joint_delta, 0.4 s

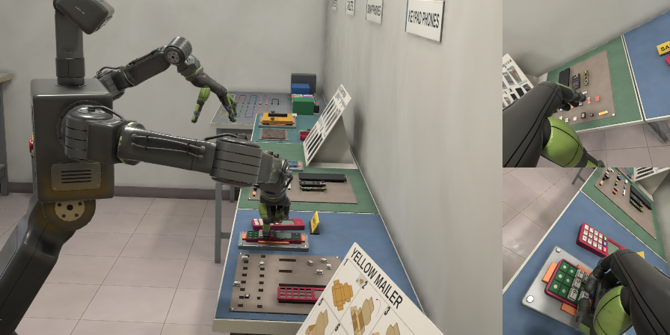R joints 86 39 -104 97 92 -38 -12, 488 -72 912, 0 0 -100, 40 92 0, 3, tips 18 33 107, 19 58 108, 6 45 65, -10 42 57, -21 41 52. L joints 85 71 -58 120 75 -90 45, 448 305 1144, 0 0 -100, -100 0 0, 96, tips 15 12 123, 21 -106 124, 4 -106 125, -13 -107 122, -28 -104 102. Torso joints 455. Base. Camera -83 -1639 1505, 31 92 -24, 95 -31 3

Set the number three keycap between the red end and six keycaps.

R490497501493503503480498t499504498i500497498m500500500r500500500l501499501 B500500500
